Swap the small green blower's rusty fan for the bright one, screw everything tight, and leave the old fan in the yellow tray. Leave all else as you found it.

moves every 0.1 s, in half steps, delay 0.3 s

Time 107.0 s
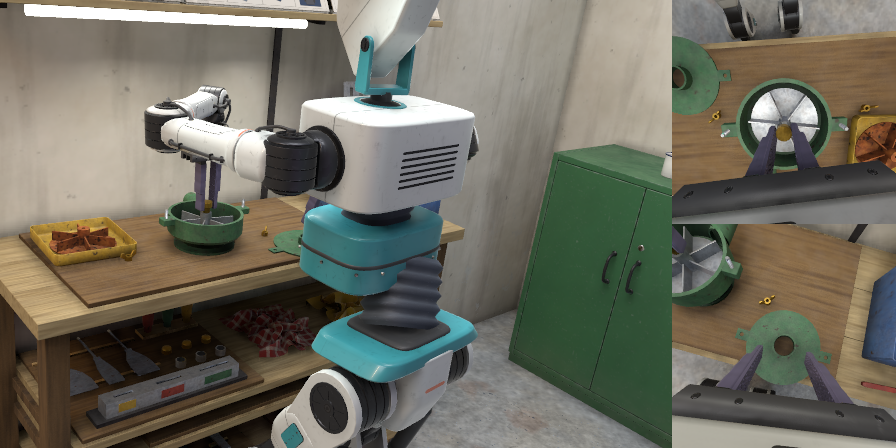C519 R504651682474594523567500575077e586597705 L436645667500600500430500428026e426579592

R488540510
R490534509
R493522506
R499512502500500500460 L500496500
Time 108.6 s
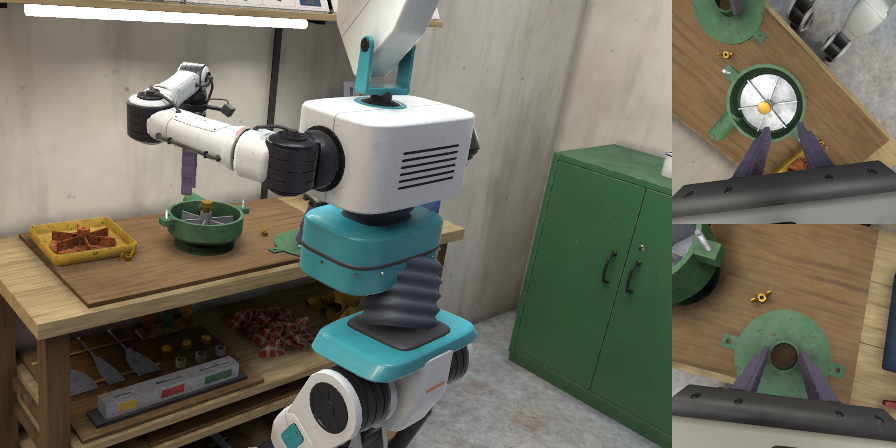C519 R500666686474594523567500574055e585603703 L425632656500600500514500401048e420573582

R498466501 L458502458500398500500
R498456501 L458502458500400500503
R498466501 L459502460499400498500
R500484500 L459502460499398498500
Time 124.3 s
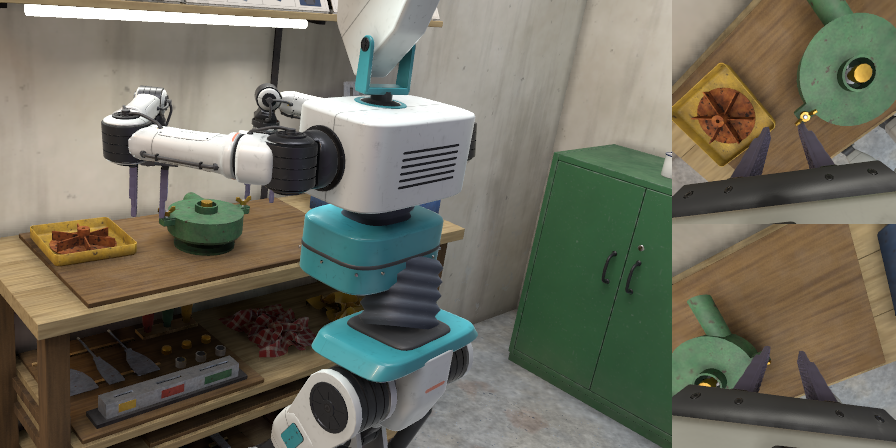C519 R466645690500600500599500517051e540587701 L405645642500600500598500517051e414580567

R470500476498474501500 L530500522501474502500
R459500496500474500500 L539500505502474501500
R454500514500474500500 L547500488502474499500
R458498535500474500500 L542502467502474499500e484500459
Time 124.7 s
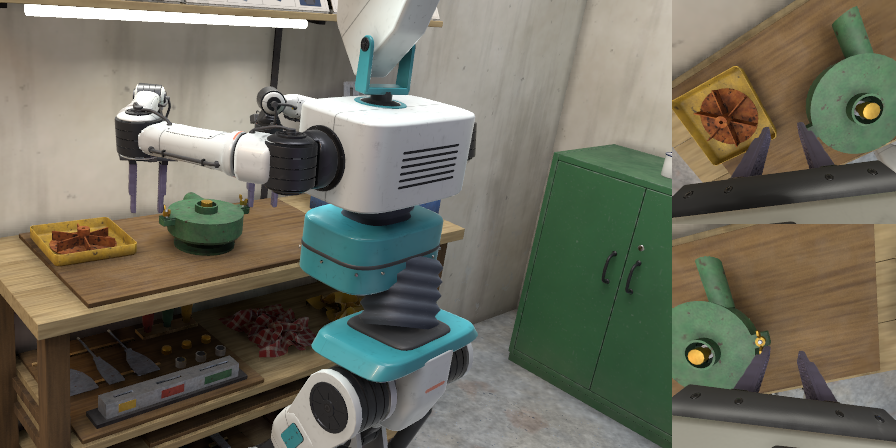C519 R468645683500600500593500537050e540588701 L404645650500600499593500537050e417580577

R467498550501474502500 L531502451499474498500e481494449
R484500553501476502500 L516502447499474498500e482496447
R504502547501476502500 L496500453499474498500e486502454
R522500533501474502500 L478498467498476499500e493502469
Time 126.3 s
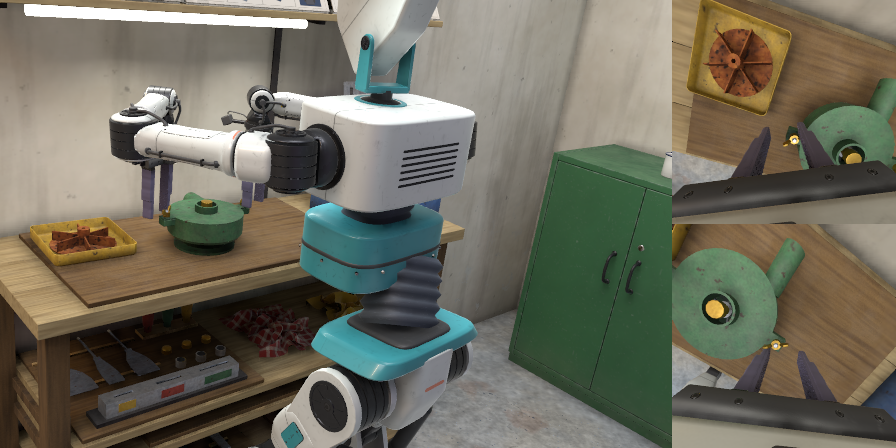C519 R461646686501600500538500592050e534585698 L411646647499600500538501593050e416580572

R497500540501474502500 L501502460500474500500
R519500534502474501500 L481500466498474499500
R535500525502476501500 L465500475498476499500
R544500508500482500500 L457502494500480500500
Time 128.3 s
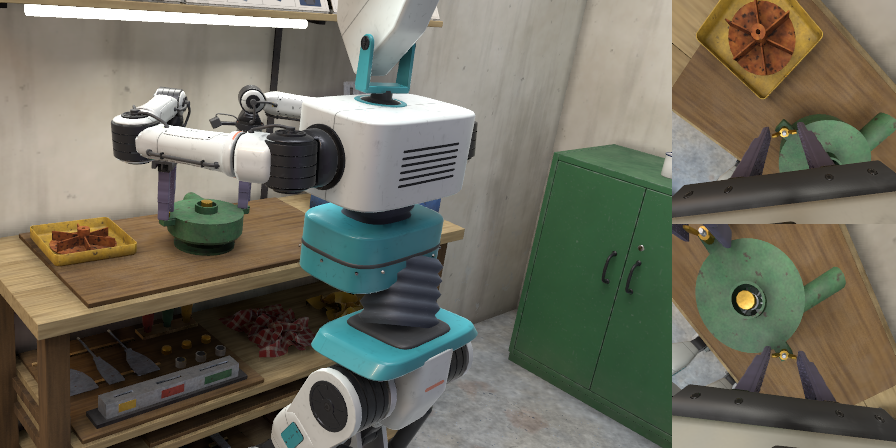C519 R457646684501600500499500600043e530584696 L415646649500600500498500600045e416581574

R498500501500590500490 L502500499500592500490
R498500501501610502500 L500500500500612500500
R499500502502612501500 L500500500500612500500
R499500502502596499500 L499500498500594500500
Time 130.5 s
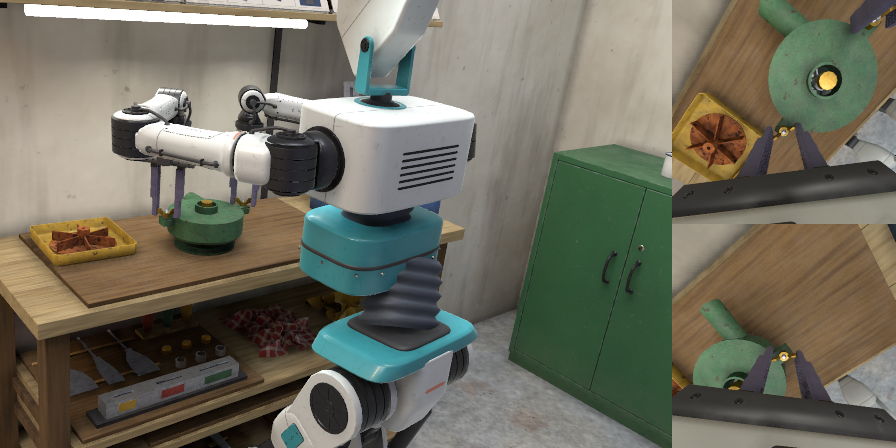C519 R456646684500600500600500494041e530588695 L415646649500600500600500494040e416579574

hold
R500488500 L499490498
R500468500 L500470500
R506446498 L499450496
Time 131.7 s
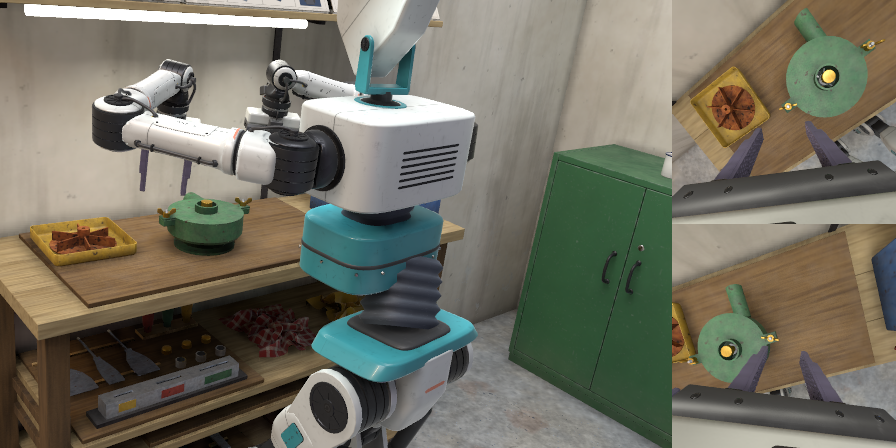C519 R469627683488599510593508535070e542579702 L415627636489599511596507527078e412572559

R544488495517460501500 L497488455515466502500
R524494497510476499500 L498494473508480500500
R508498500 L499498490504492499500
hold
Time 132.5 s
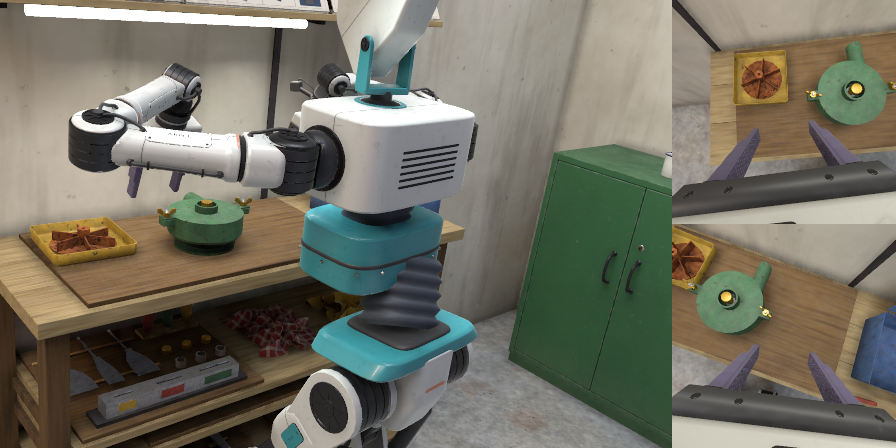C519 R486622681473594520561500579090e564577708 L414622619476594525573500569090e412573530

hold
hold
hold
hold
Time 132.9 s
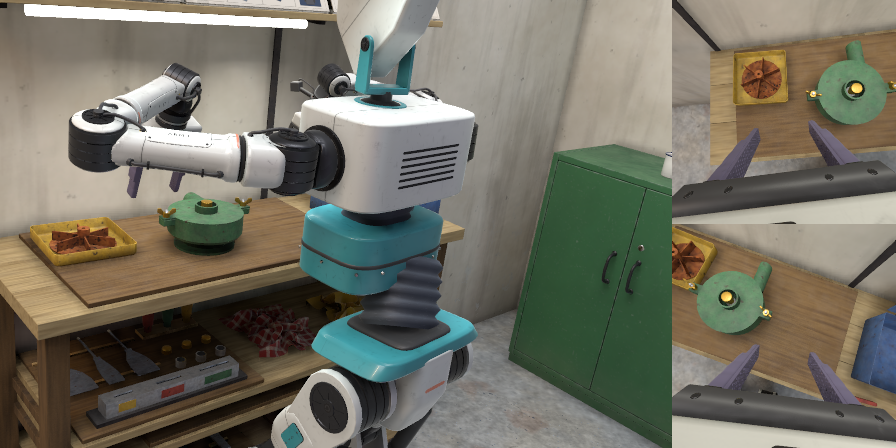C519 R486622680473594521561500580090e564577708 L414622619477594525573500569090e412572530

hold
hold
hold
hold
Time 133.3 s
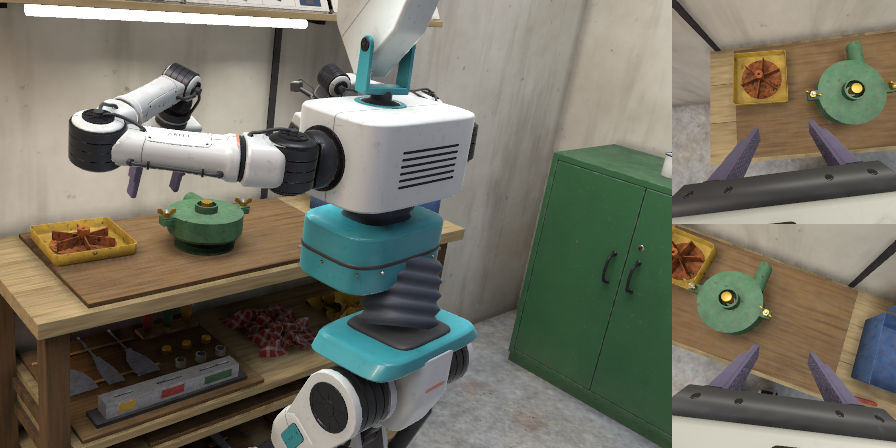C519 R486622680473594521561500580090e564577708 L414622619477594525573500569090e412572530

done
